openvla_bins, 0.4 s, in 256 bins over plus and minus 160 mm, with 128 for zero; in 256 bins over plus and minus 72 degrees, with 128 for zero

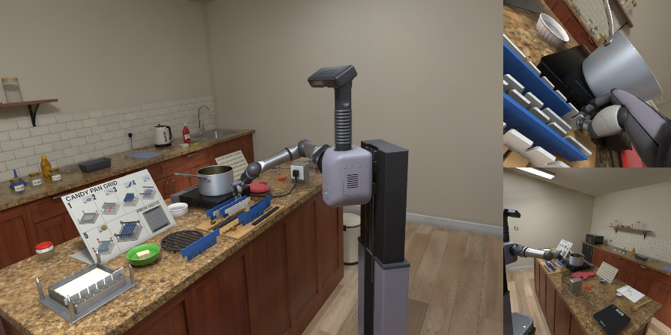R -77 155 1797, -3 94 34, -76 -25 60, 0, tips 12 35 103, 19 44 105, 5 45 104, -8 34 53. Base. Camera 657, -8 -96 -26

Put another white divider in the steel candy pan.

127 119 126 128 128 128 0 128 128 128 128 128 128 128 127 128 128 128 126 128 128 128
